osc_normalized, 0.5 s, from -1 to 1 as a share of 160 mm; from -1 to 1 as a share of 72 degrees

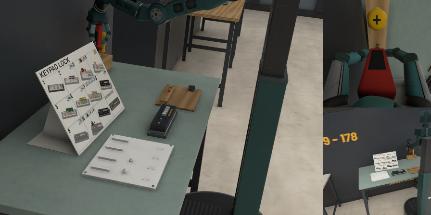R 698 -159 171, 1 0 -100, -85 53 -1, 41, tips 0 -30 151, 26 15 151, -23 13 150. Base. Camera -6 1752 744, 17 -90 -40, -97 -22 9

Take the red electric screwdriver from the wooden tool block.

[-0.007, 0.081, 0.353, -0.001, -0.002, 0.010, 0.65, 0.000, 0.000, 0.000, 0.002, -0.007, -0.002, -0.002, 0.002, 0.008, 0.000, 0.000, 0.000]
